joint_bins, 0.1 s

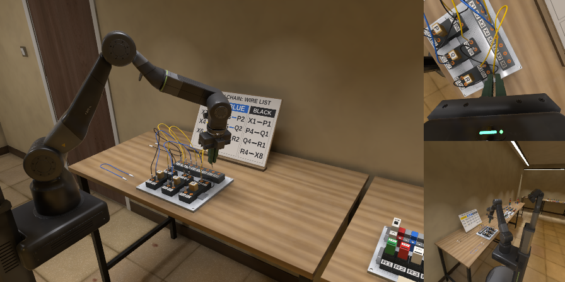R joints 37 47 68 13 71 -108, 497 -349 130, 6 23 -97, 91 -40 -4, 5. Torso joints 473. Base. Camera -372 -1022 677, 73 56 -39, 59 -80 -5

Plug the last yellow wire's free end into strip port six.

130 135 119 144 142 114 1 128 128 128 128
